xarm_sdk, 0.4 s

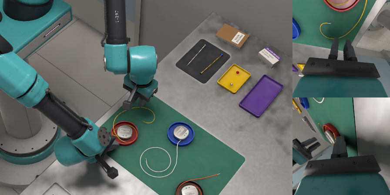R 640 -125 818, 13 73 -67, -11 -66 -74, 0. L 621 35 859, -1 -1 -100, -100 -5 1, 18. Camera 1120 -708 2121, -31 49 -81, 80 60 5
right.set_servo_cartesian([639.7, -124.8, 818.5, -132.1, -0.4, -10.0])
right.set_gripper_position(0)
left.set_servo_cartesian([620.6, 35.5, 859.0, 179.6, -0.4, -87.0])
left.set_gripper_position(163)

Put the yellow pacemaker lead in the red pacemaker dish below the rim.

right.set_servo_cartesian([640.0, -123.8, 817.6, -132.2, -0.4, -10.0])
left.set_servo_cartesian([623.3, 34.8, 859.3, 177.4, -0.6, -45.5])
